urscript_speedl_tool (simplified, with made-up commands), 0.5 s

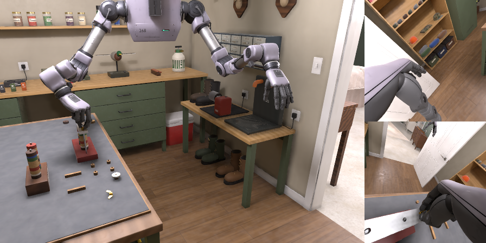R -413 414 1035, 0 100 0, 96 0 -28, 6, tips 13 34 124, 21 51 124, 5 59 125, -11 40 61, -27 38 56. L 380 330 1083, 0 100 0, -22 0 98, 96, tips 15 12 123, 26 -105 124, 5 -106 125, -16 -106 122, -40 -102 103. Base. Camera 584, 0 36 93, 100 0 0

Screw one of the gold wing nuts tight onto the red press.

right: speedl(in_tool([-0.001, 0.004, 0.001, -0.01, 0.00, 0.78]), a=5)
right: rq_move(255)
right: set_thumb([0.000, 0.000, 0.000])
right: set_index([0.000, 0.000, 0.000])
right: set_middle([0.000, 0.000, 0.000])
right: set_ring([0.000, 0.002, -0.006])
right: set_little([0.000, 0.003, -0.005])
left: speedl(in_tool([0.000, 0.000, 0.000, 0.00, 0.00, 0.00]), a=5)
left: rq_move(0)
left: set_thumb([0.000, 0.000, 0.000])
left: set_index([0.000, 0.000, 0.000])
left: set_middle([0.000, 0.000, 0.000])
left: set_ring([0.000, 0.000, 0.000])
left: set_little([0.000, 0.000, 0.000])
set_base([0.000, 0.000, 0.000])
